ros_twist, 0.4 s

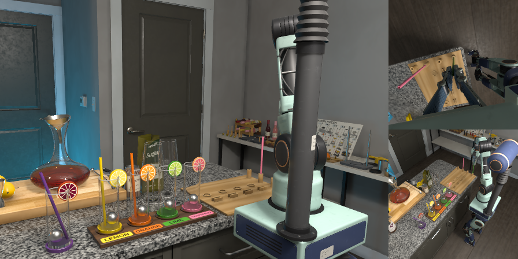R 335 -338 1128, 0 0 -100, -100 0 0, 6. Base. Camera -521 728 1397, 81 -56 -16, -57 -82 2

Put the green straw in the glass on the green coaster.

twist: {linear: {x: 0.000, y: 0.008, z: 0.116}, angular: {x: 0.00, y: 0.00, z: 0.00}}
gripper: {position: 0.000}
cmd_vel: {linear: {x: 0.000, y: 0.000}, angular: {z: 0.000}}
